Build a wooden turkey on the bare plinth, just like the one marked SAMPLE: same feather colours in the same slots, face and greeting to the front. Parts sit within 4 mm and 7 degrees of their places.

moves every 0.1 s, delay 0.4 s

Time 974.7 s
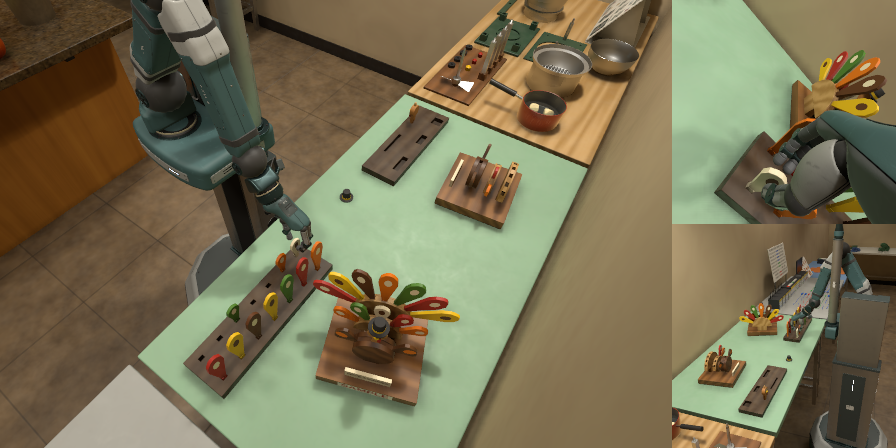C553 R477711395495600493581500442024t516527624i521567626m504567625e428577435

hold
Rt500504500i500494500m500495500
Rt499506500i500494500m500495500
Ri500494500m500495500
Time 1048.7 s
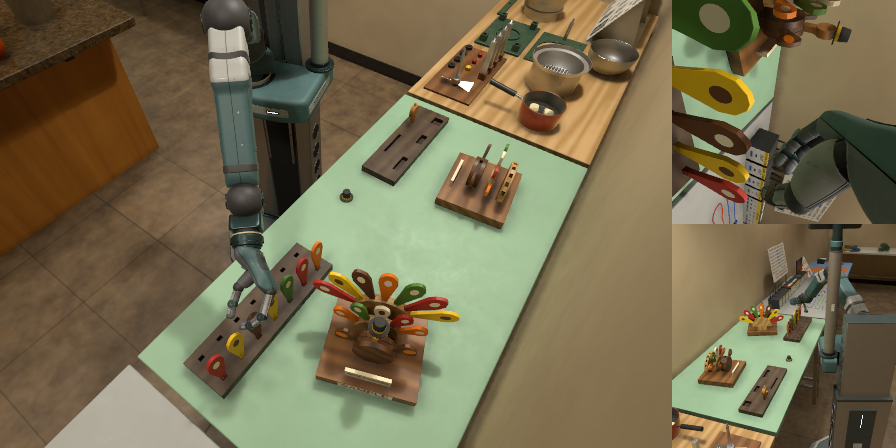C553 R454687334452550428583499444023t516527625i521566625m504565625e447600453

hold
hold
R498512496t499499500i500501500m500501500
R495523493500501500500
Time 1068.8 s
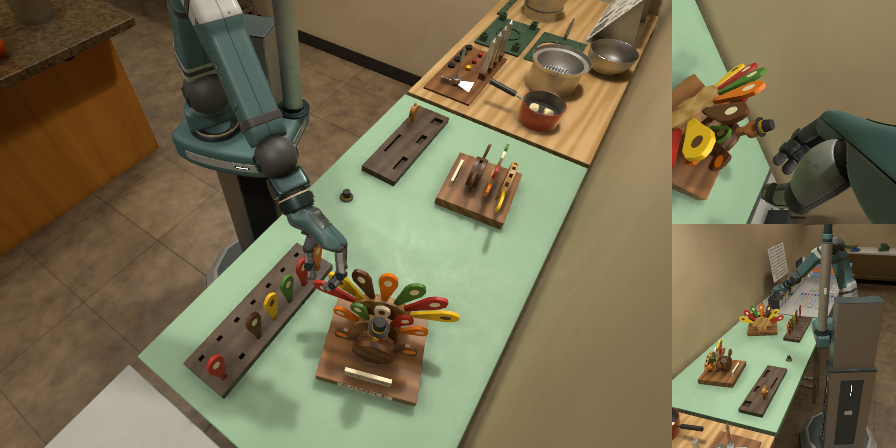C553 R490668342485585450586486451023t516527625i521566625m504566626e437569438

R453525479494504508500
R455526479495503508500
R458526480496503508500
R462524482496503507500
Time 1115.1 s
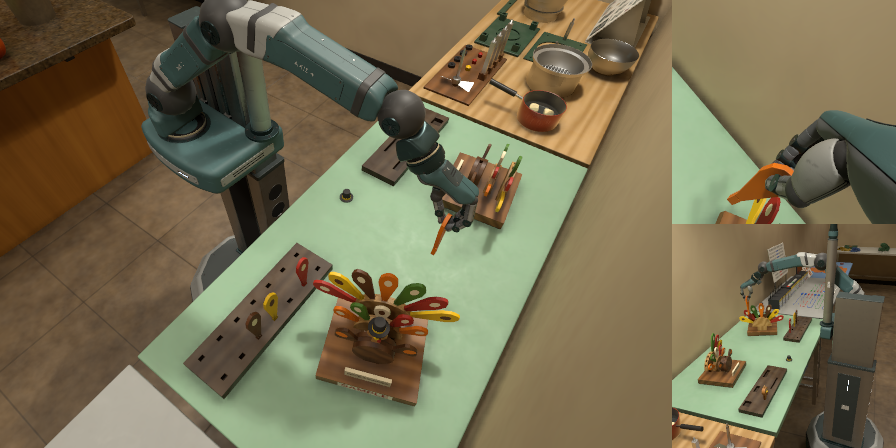C553 R556652368502600491588494453002t516537624i520555626m504554625e453590430

B479500507
B463500512
B451499516
B444499519
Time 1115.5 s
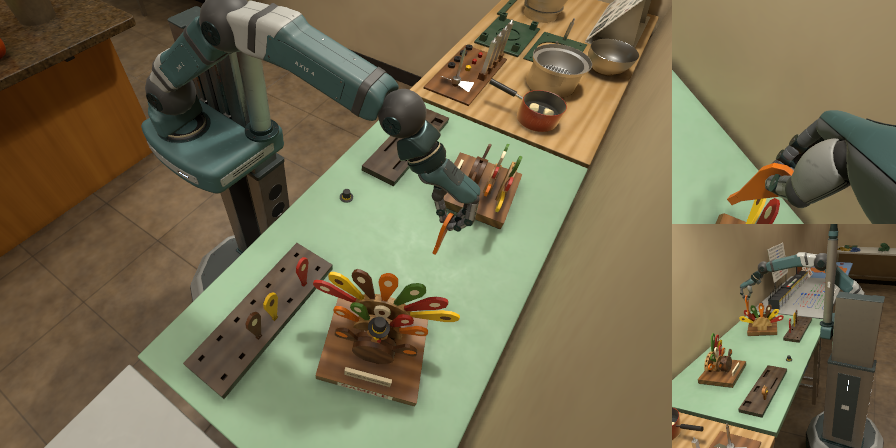C553 R556652368503600491588493453002t516537624i520555626m504554625e454590431

B443499518
B445499517
B452499515
B463500511
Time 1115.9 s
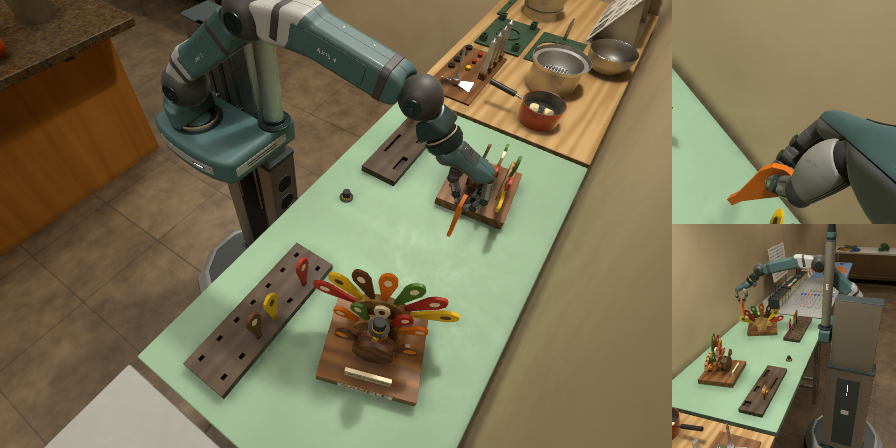C553 R571652388503600491590493457002t516537624i520555626m504554625e468590448

B478500506
B490500503
B488500501
B475500501
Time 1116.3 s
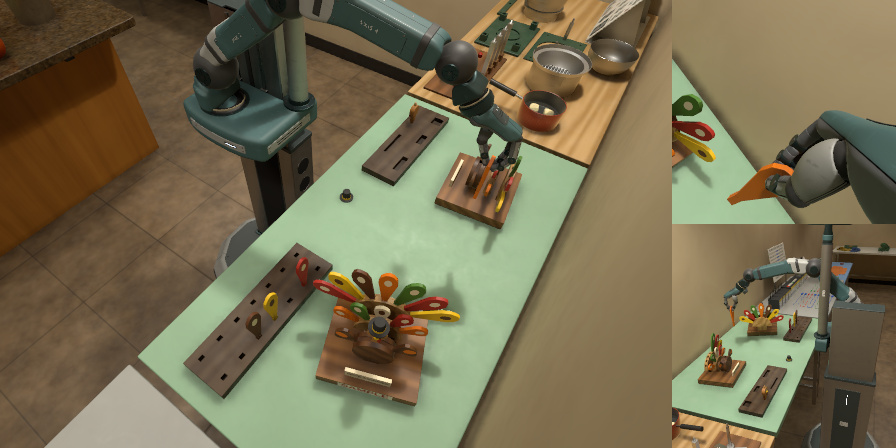C553 R589652413503600491592493461002t516537624i520555626m504554625e481590467

B459500502
B448500503
B442500503
B443500503
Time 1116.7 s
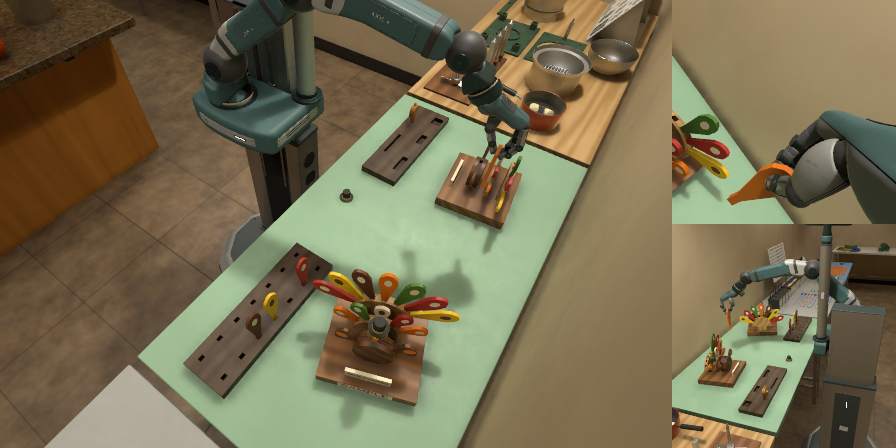C553 R592652418504600492592493462002t516537624i520555626m504554625e486590473

B447500503
B456500502
B469500502
B484500501
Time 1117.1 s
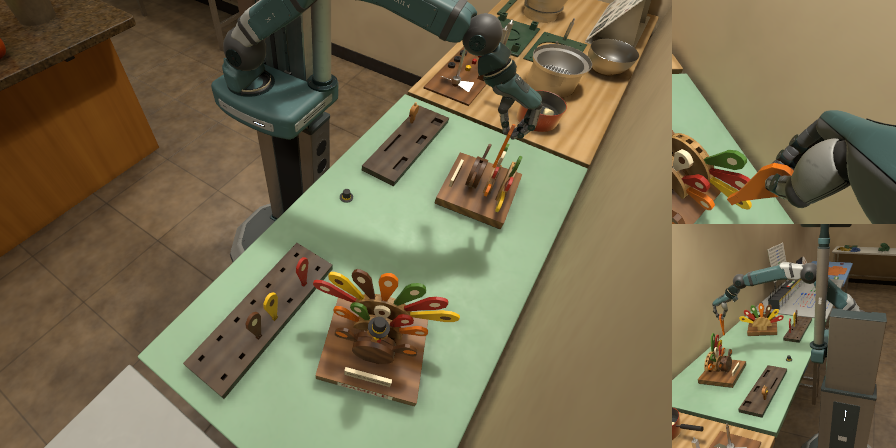C553 R606652439504600491593493463002t516537624i520555626m504554625e499590492

hold
hold
hold
hold
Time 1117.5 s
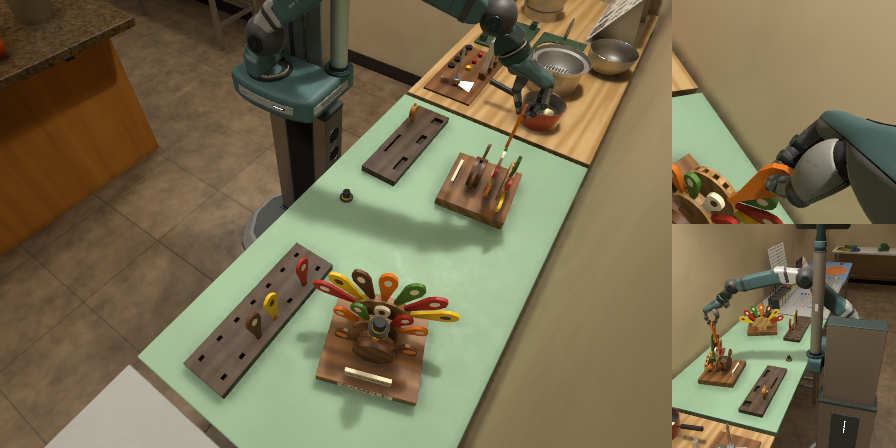C553 R616652454504600491593493463002t516537624i520555626m504554625e507590504

hold
hold
R508510496
R516521492499500499500
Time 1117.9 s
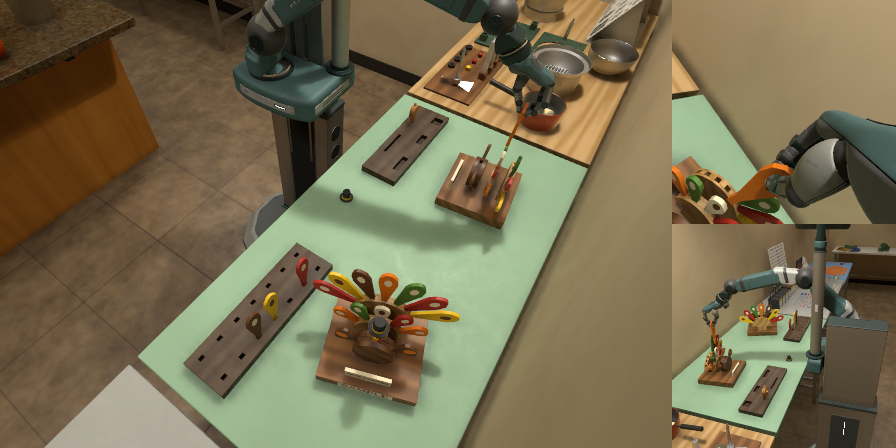C553 R616652454504600492593493463002t516537624i520555626m504554625e507590504

R519527490
R516525491499500499500
R510522495
R505518498
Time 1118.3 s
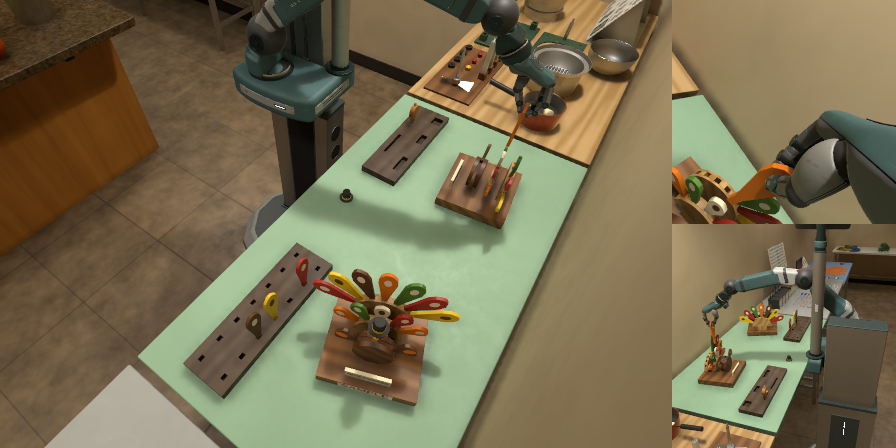C553 R618655453504600491593493463002t516537624i520555626m504554625e511594503

R502511499
hold
hold
hold
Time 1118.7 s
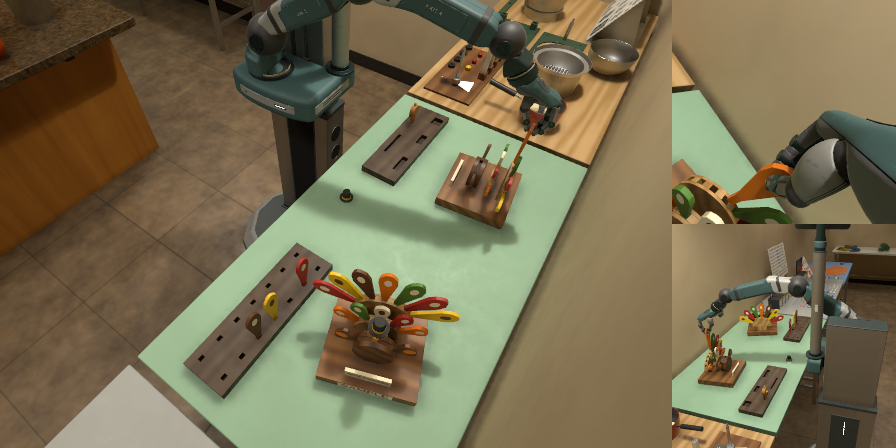C553 R624666450505599491593492464002t516537624i520555626m504554625e515602500

hold
hold
R500500500
R501501500
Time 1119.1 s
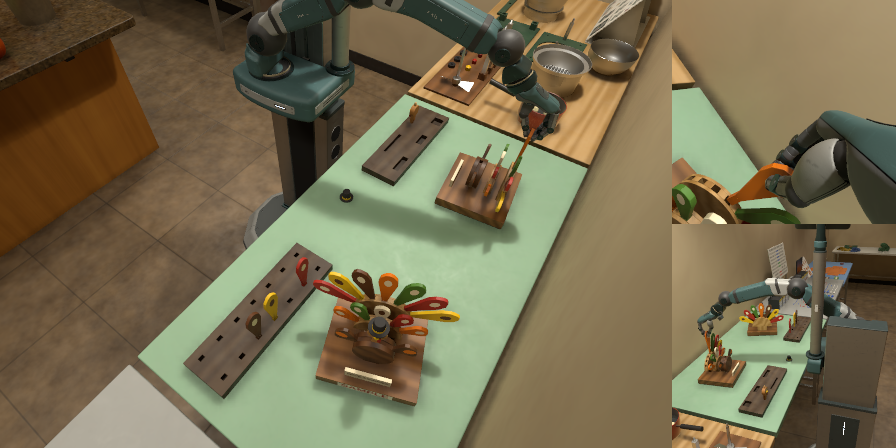C553 R625667450505599491593492464002t516537624i520555626m504554625e516602500

R501502500
R500503500
R500503500
R500503500
R500503500
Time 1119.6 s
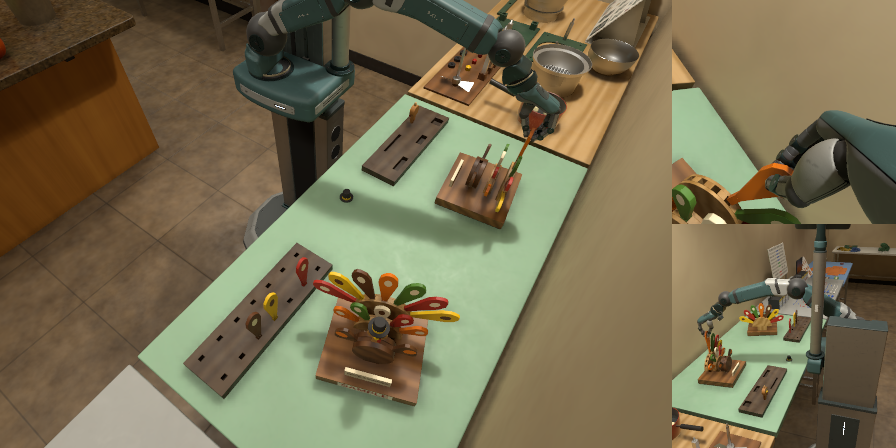C553 R625668450505599491593492464002t516537624i520555626m504554625e516603500

R499504501
R499505501
R499505501
R499505500
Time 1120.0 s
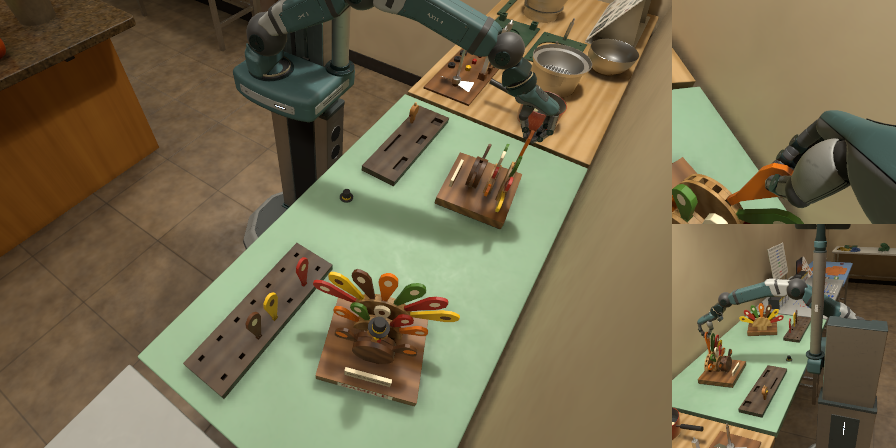C553 R625669449505599491593492464002t516537624i520555626m504554625e516603500

R499505500
R500505500
R500505500
R500505500
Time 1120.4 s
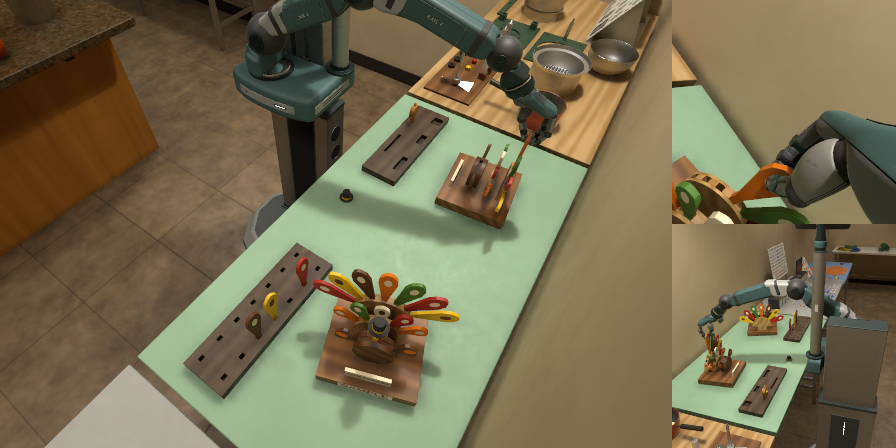C553 R625672450505599491593492464002t516537624i520555626m504554625e516603500

R499505500
R499505501
R500504501
R500503500
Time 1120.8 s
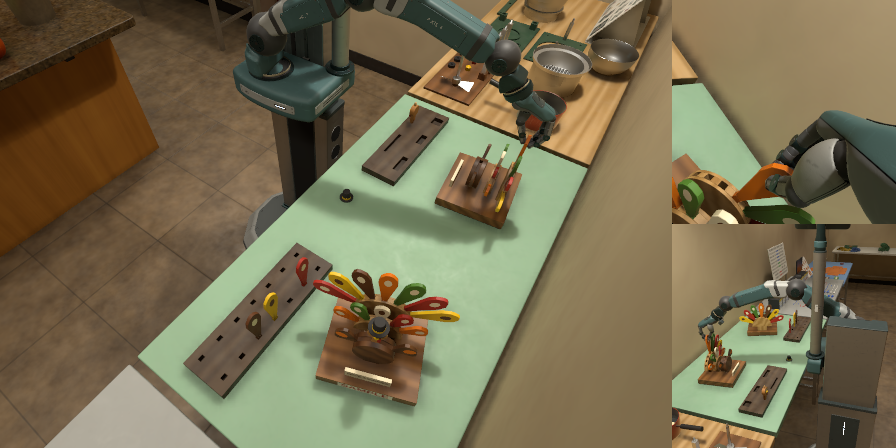C553 R625674450505599491593492464002t516537624i520555626m504554625e517604500

hold
hold
hold
hold
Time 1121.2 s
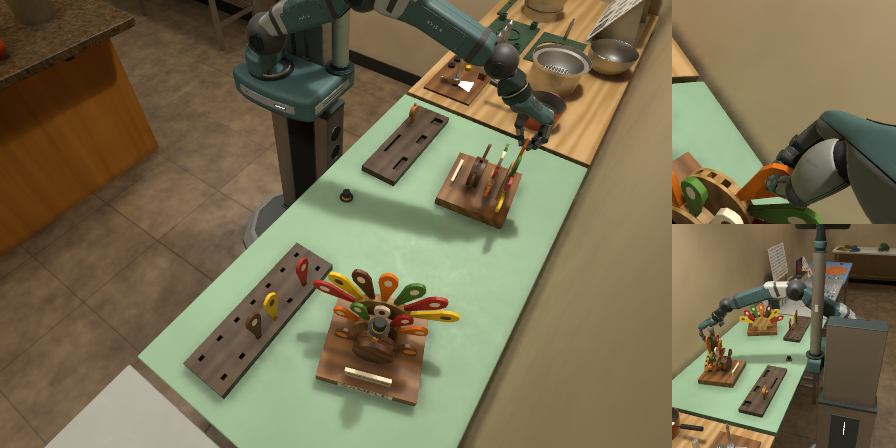C553 R625676450505599491593492464002t516537624i520555626m504554625e517604500

R500501500
R500501501
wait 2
R500501500
hold
Rt502513496i500491497m500495498
Rt501504499i500497499m500498499
Rt500499500i500501500m500501500
Rt500497500i500503500m500503500
Rt500495500i500505500m500505500
Rt500490500i500511499m500512500
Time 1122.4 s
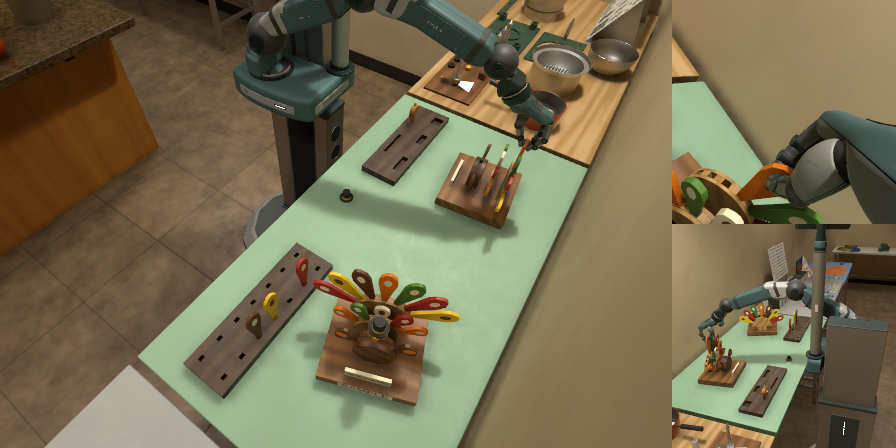C553 R625676450505599491593492464003t516536624i520556626m503554625e517604500

Rt500493500i500508499m501510500
Rt499497500i501505500m501506500
R500497500i501501500
R499482501
R497465503500500499500
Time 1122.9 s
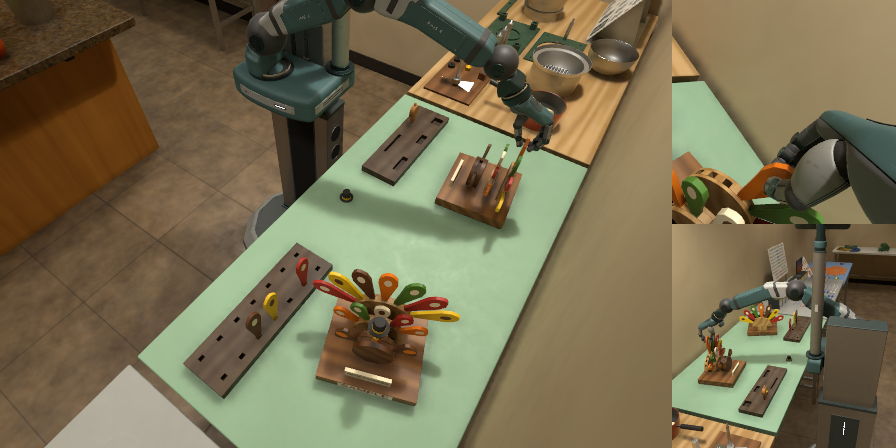C553 R625676450505599491593492464019t516529624i520564625m503563625e517604500

R491454507501502499500
R483455512504504499500
R470476518507508497500
R459500523510512496500
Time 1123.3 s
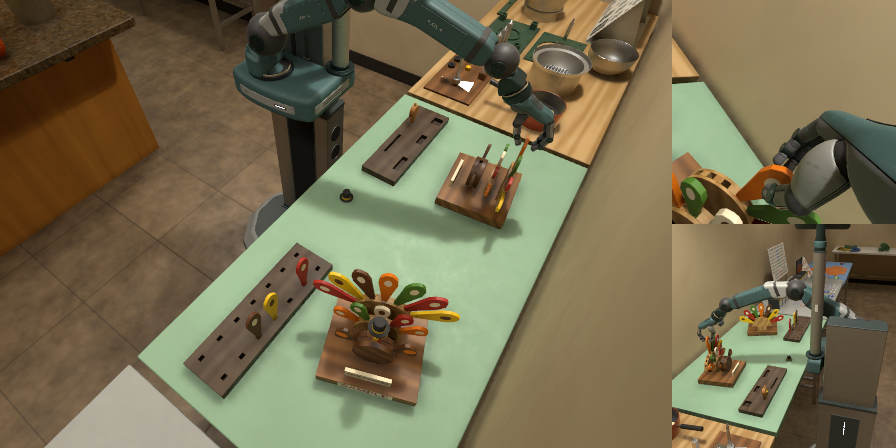C553 R625671450505599491593492464023t515528624i521566625m504566625e515601500

R455516524511513496500
R456525523510513496500
R458531522510512496500
R459533522510512496500
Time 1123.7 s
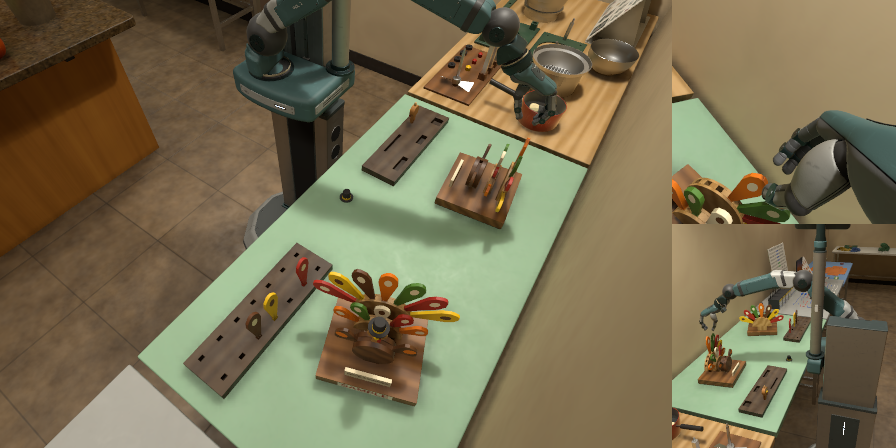C553 R615658456509600497589491455023t515528624i521566625m504566625e504586506

R459533522510512496500
R460533520510512497500
R464530518509511497500
R469526515507509497500
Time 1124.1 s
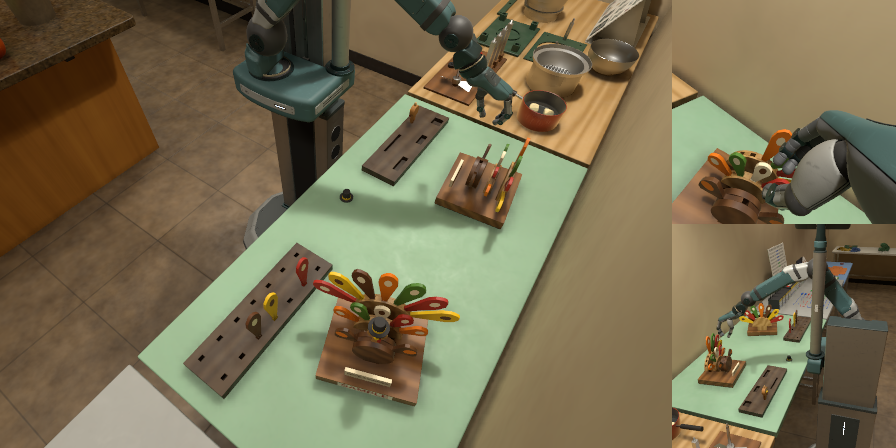C553 R597669467517598510578493438023t515528624i521566625m504566625e493577511

R482515509504505499500
R493506504
hold
hold
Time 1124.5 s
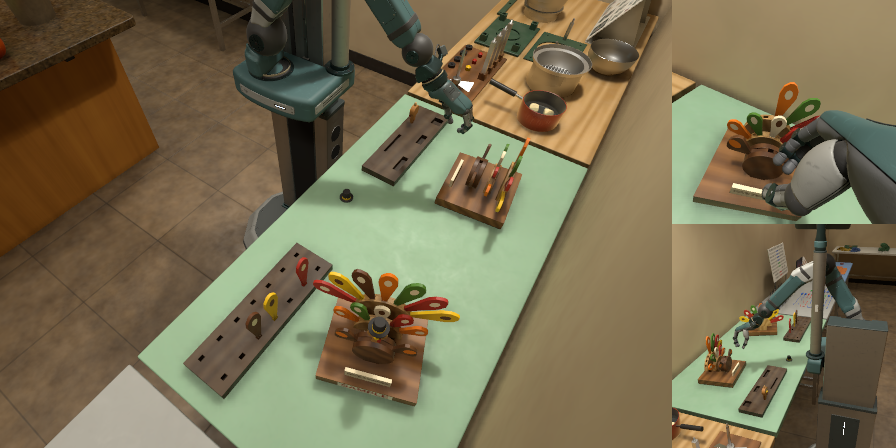C553 R581682475525595519566498425023t515528624i521566625m504566625e488574513

hold
B505500498
B513500494
B522500490
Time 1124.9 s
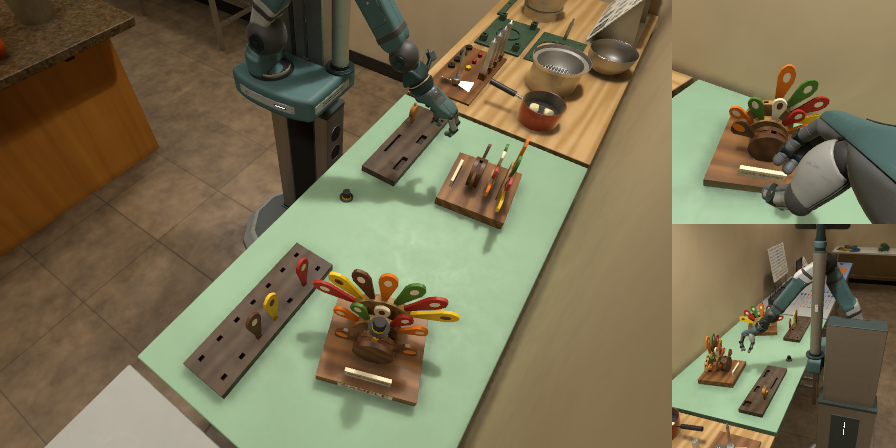C553 R578685477526594521564499423023t515528624i521566625m504566625e488574514

B531500485
B540499481
B547499477
R499500498 B554499475
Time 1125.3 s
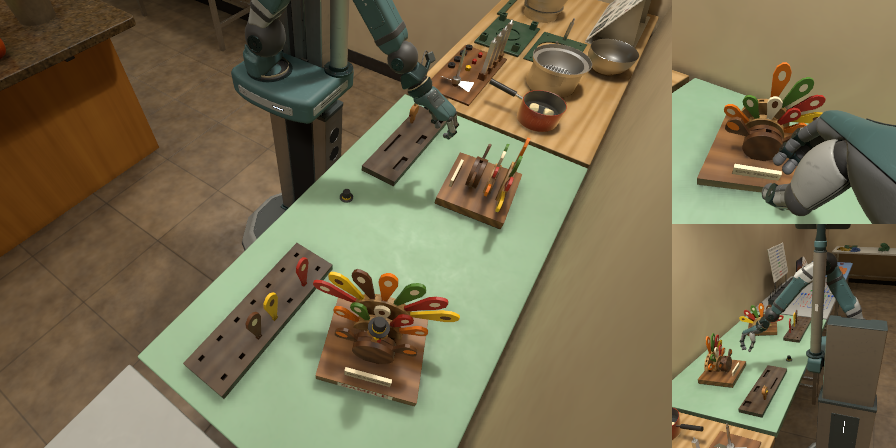C553 R574685471526594521563500422023t515528624i521566625m504566625e485574509

B559498473
B564498470
B568498469
B570498469
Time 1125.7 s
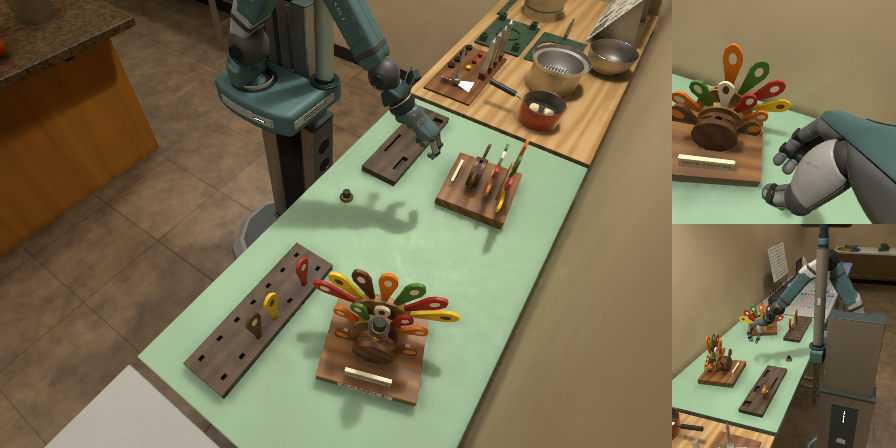C553 R558685448527594519558500418023t515528624i521566625m504566625e471574491

B571498468
B571498468
B569498468
B566498469
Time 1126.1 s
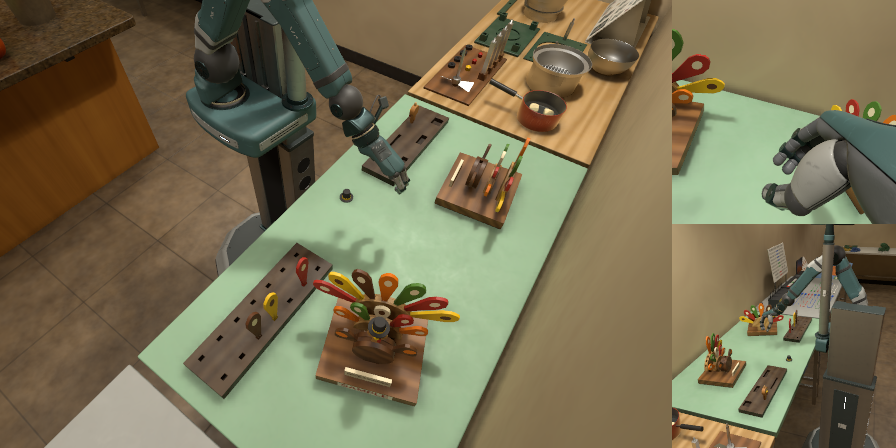C553 R532685416529594516550500413023t515528624i521566625m504566625e449574468

B561498472
B555498475
B549499478
B542499482
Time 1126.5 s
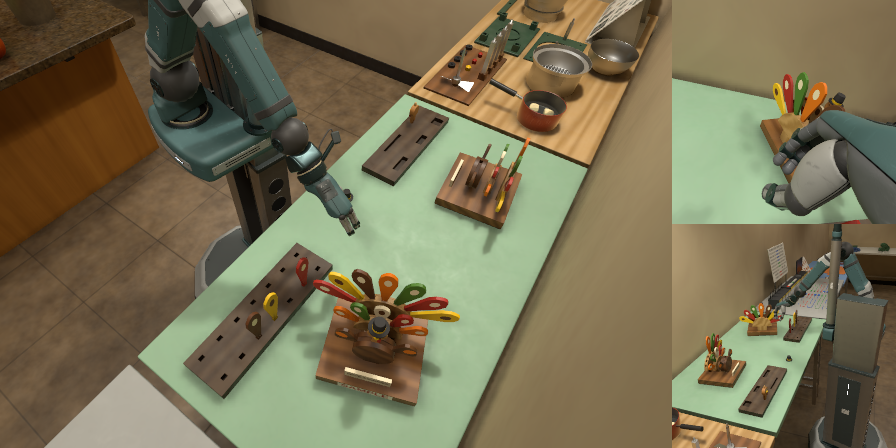C553 R502685386531594513541500409023t515528624i521566625m504566625e424574445

B535499485
B526499489
B516500494
B507500498
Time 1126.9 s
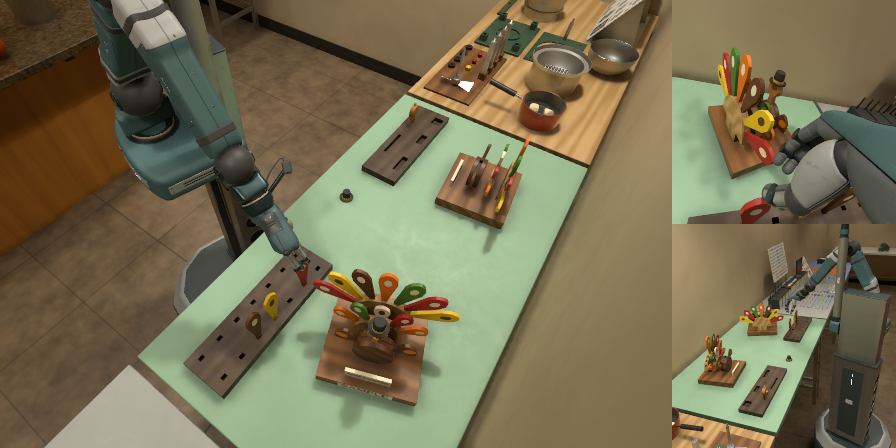C553 R478685366531594511535500406023t515528624i521566625m504566625e405574430

B505500502
B511500508
B521500515
B530500523
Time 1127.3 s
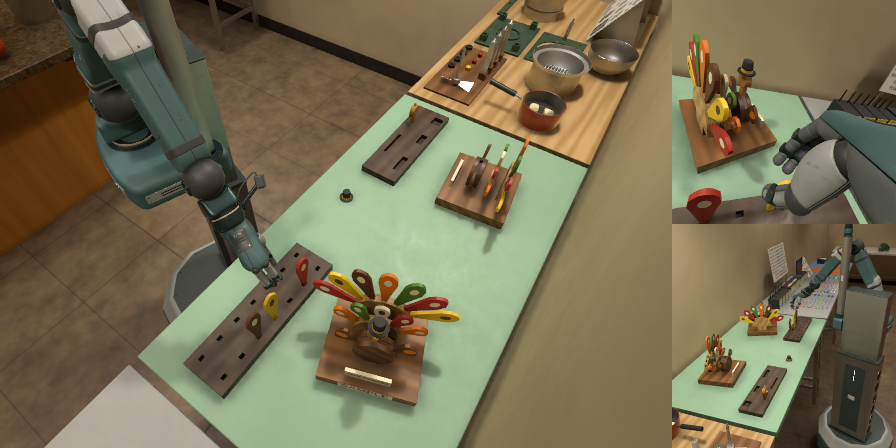C553 R469685359532594511533500406023t515528624i521566625m504566625e398574425

R499499500 B538501531
R501500501 B546501538
B553502542
B558502546
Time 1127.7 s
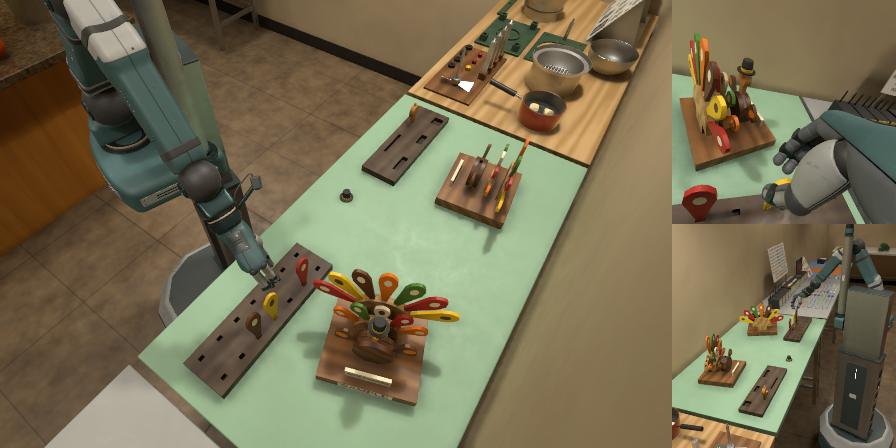C553 R467685358531594512536500407023t515528624i521566625m504566625e393574421

B563503550
R500500501 B566503552
B570504555
B571504555
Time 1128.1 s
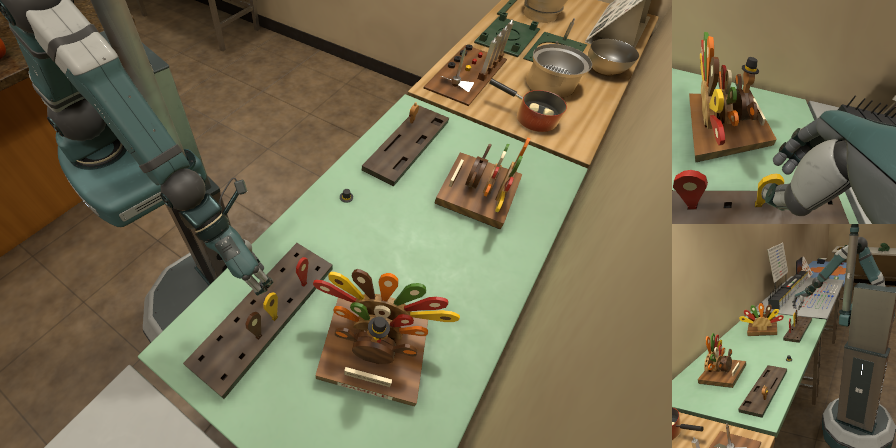C553 R462685355530594515547500412023t515528624i521566625m504566625e381574409

B571504554
R501500501500500500500 B569503552
B567503551
B563503548
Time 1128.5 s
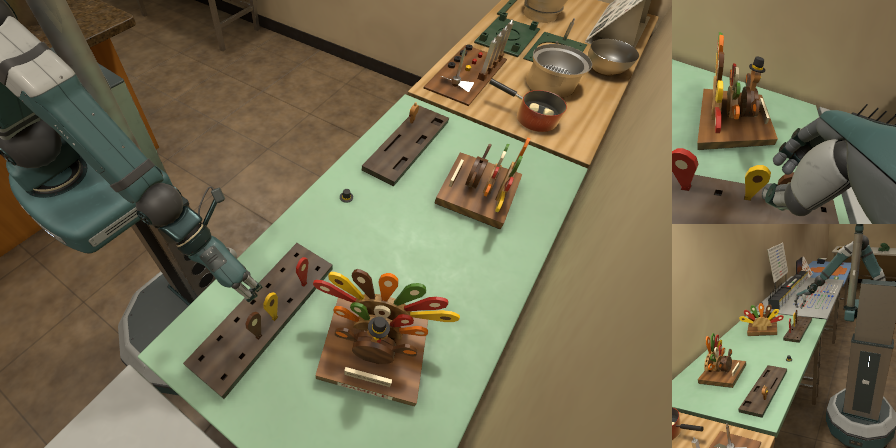C553 R456685351527594520561500421023t515528624i521566625m504566625e367574391

B558503545
R501500500 B552502540
B545502534
R500500500 B537502528
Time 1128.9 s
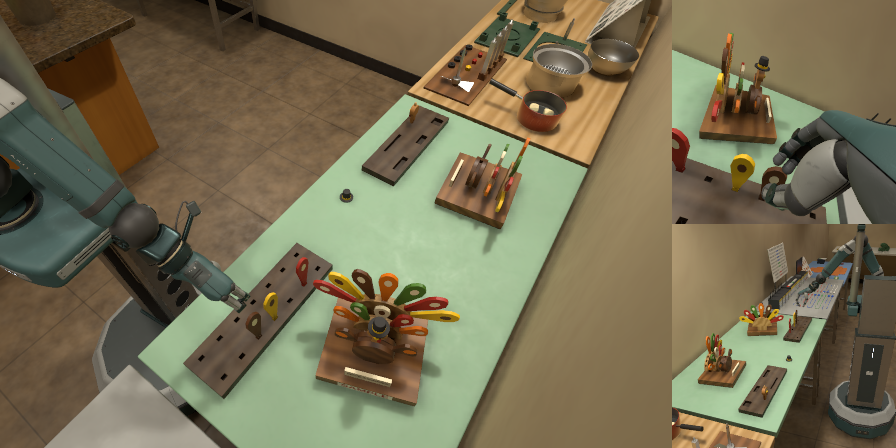C553 R450685345523594524573500431023t515528624i521566625m504566625e357574370

R500500501 B530501522
B521501514
R500500499 B512501508
R500500500
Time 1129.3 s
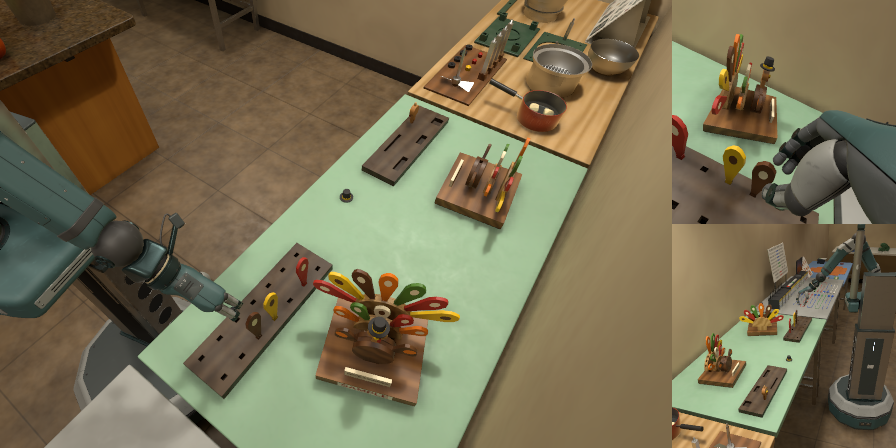C553 R447685341521594527580500440023t515528624i521566625m504566625e351574356

hold
hold
hold
hold
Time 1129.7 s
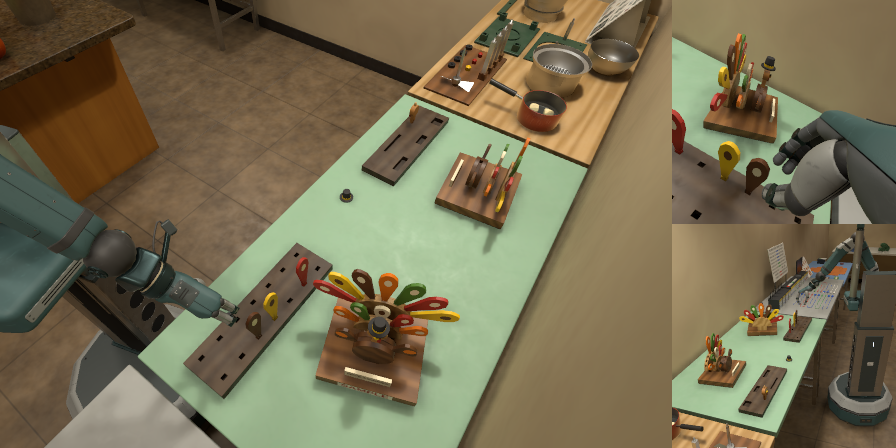C553 R446685338520594527581500442023t515528624i521566625m504566625e350574351

hold
R513496497t500499500i500501500m500501500 B500500500
R525495494
R526509496
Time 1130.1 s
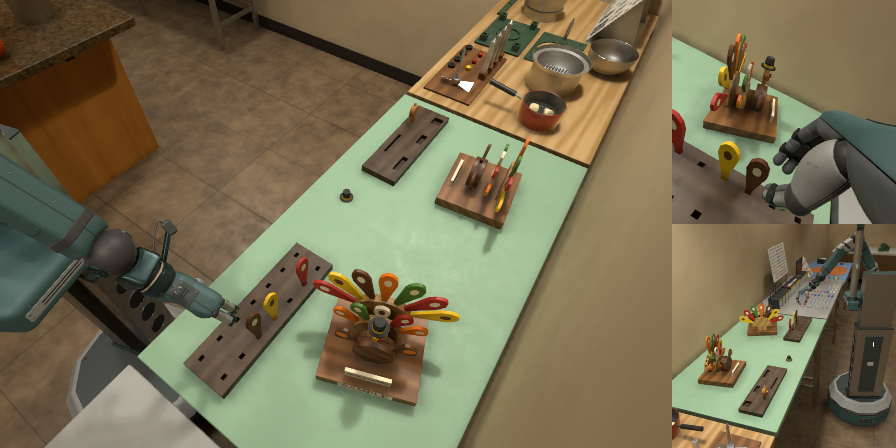C553 R446685338520594527581500442023t515528624i521566625m504566625e350574351

R519525500
R511531503
R506530503
R503525503500500499500
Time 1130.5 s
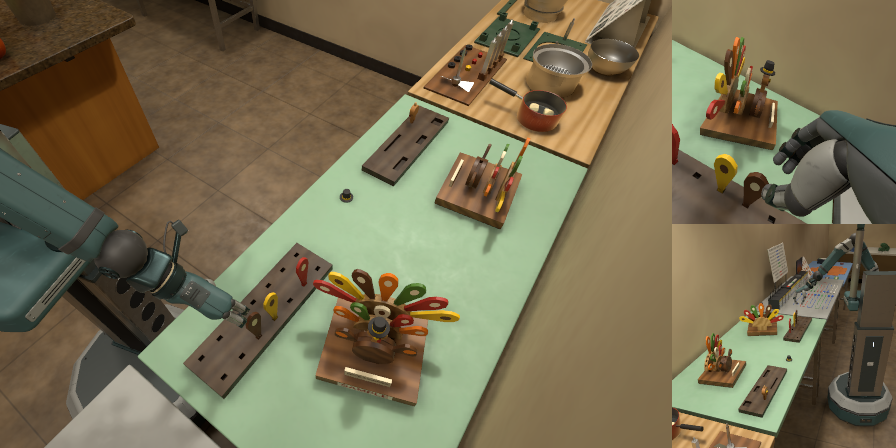C553 R454685337519594527581500442025t515527624i521567625m504567625e355577350

R501520503
R500511502500500500500
hold
R500500500
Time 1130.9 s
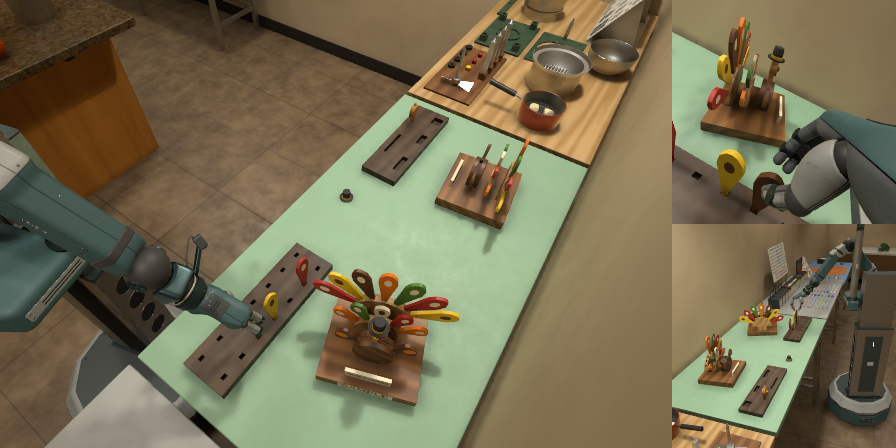C553 R458698338520594528582500442025t515527624i521567625m504567625e364584349

hold
Rt500504500i500496500m500495500
hold
Ri500496500m500495500
Rt500503500i500496500m500495500
Rt500503500i500496500m500495500
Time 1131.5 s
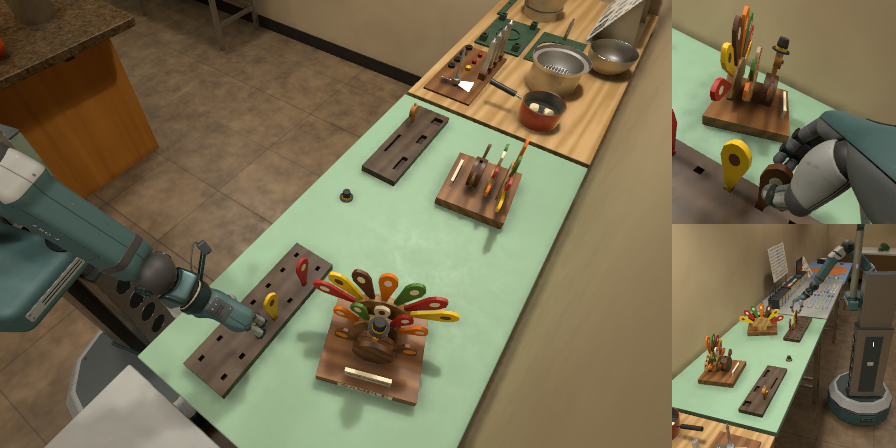C553 R458701339520594528582500442025t515527624i521567625m504567625e366585349

Ri500496500m500495500
Rt500503500i500495500m500495500
Rt500503500i500495500m500495500
Rt500503500i500495500m500495500
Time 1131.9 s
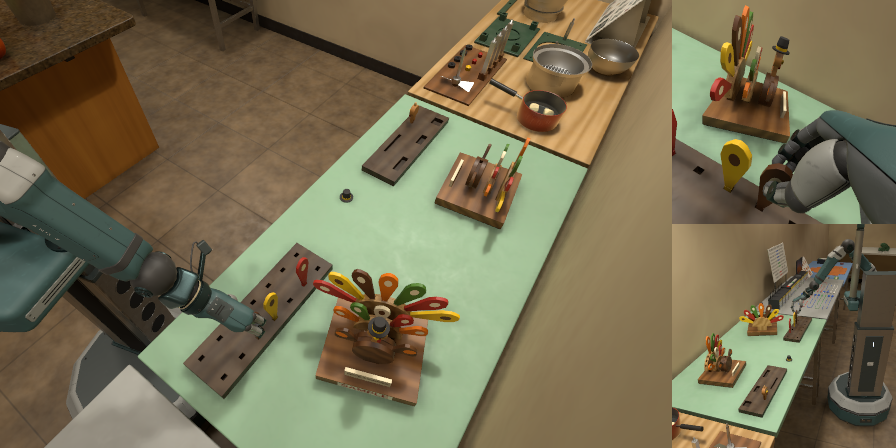C553 R458701339520594528582500442014t515531624i521562625m504560625e366585349

Rt500499500i500495500m500499499
Rt500503499i500498499m500498499
Rt501511497i499495498m500496498
Rt502519494i499492496m500494498
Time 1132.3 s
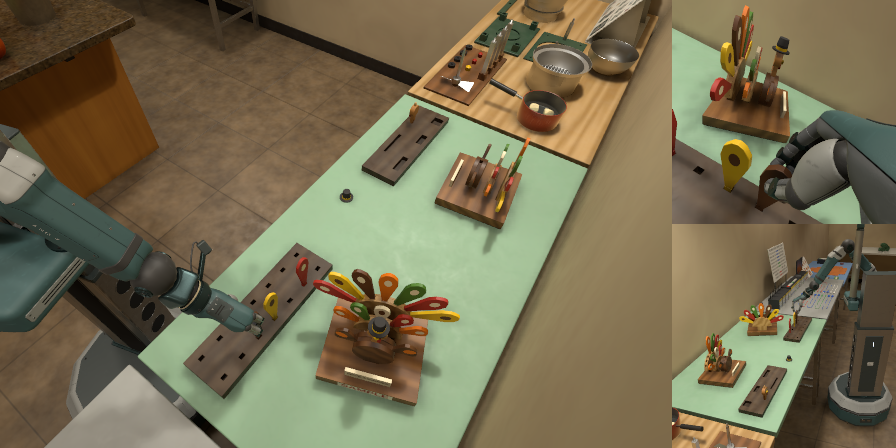C553 R458701339520594528582500442006t515534624i521556625m504554626e366585349

Rt502520493i499489495m500493497
Rt502519493i499488495m501492496
R499496500
R499492500
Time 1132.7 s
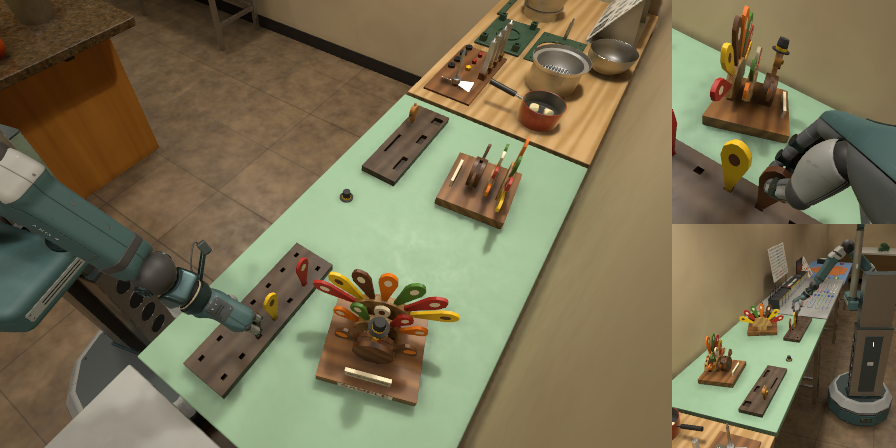C553 R458701339520594528582500442004t515535624i521554625m504553625e366585349

R500487500
R500483500
R500480501
R499480501
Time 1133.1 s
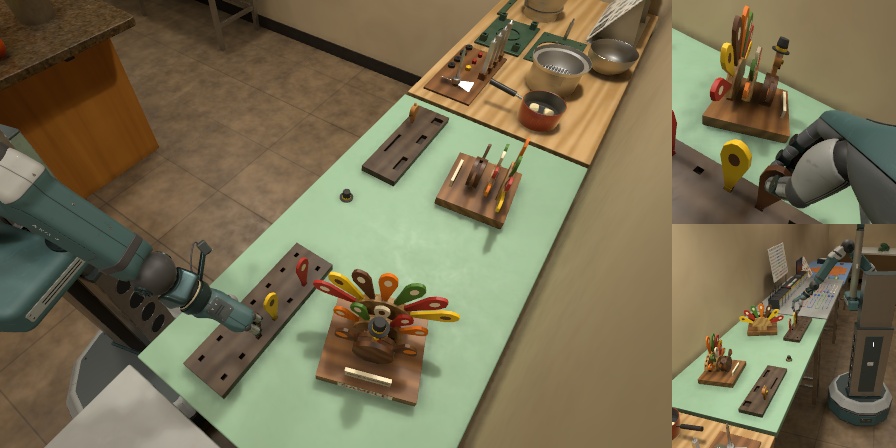C553 R458700339520594528582500442002t515536624i521554625m505553626e365584349

R500487500
R500495500
hold
hold
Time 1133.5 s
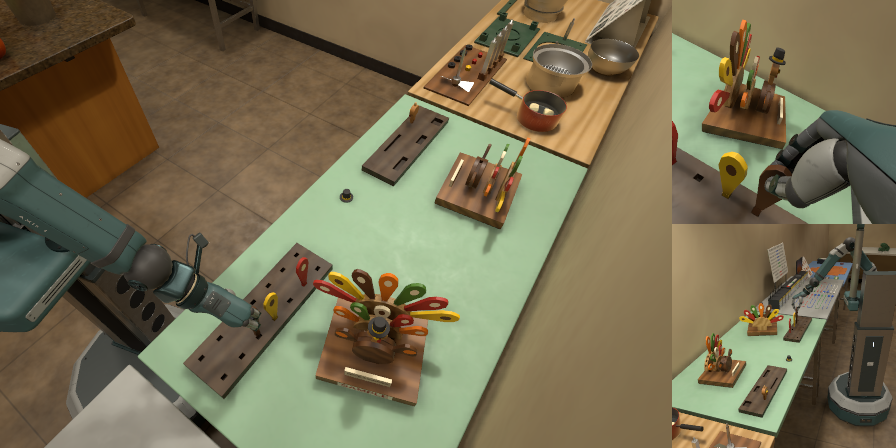C553 R458692339520594528582500442002t516536624i521554625m505553626e361581350

hold
hold
hold
hold
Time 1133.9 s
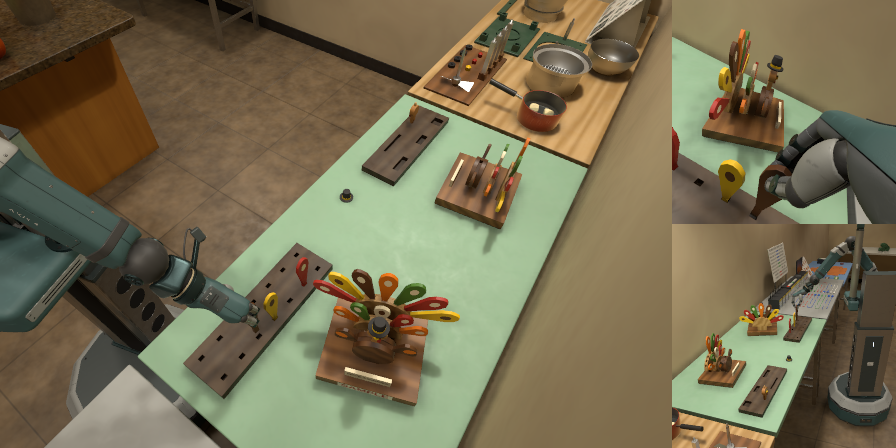C553 R458690339520594528582500442002t516536624i521554625m505553626e360580350

hold
hold
R500500500
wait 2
R505485498498498501500
R511470496496495502500
R518461493494492503500
R523459492492490504500
R526457491491489504500
R526457490491489504500
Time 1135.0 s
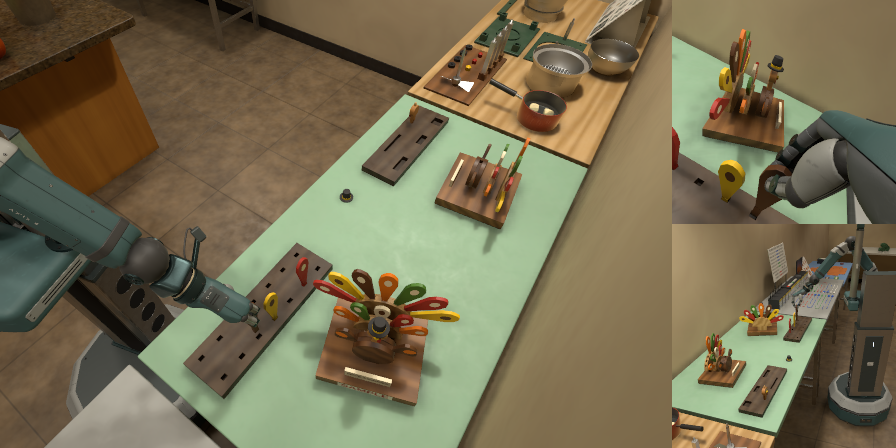C553 R460686338518595526583500444002t516536624i521554625m505553626e358579350

R526457489491489504500
R526458489491488504500
R526458490491488504500
R525460490491488503500
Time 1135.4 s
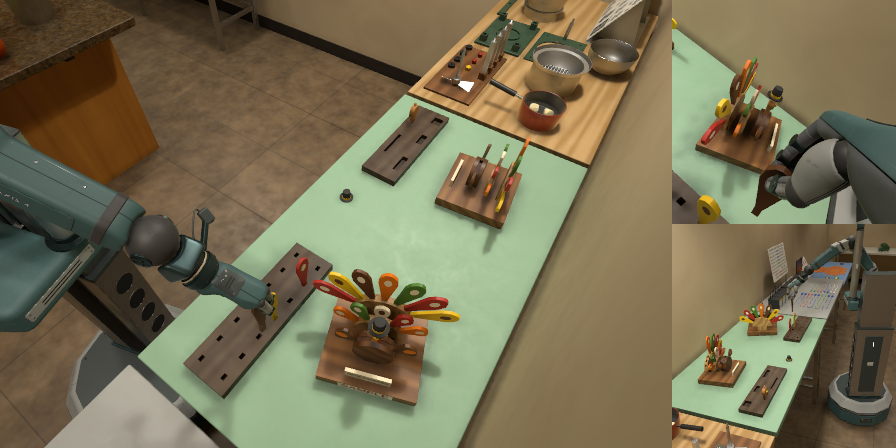C553 R469669334509598517590499457002t516536624i521554625m505553626e359579350

R523463490492489503500
R520469491494491503500
R512482495497495501500
R504493499499498500500
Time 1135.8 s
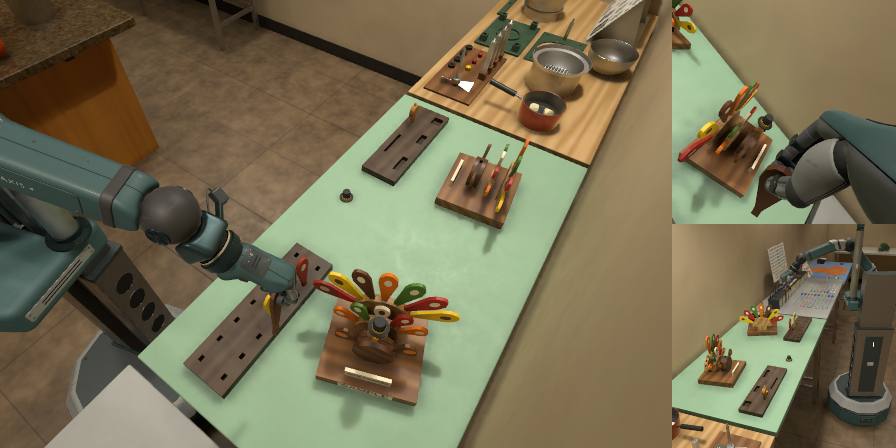C553 R480651329501600505597500474002t516536624i521554625m505553626e366585348

hold
hold
hold
B496500497
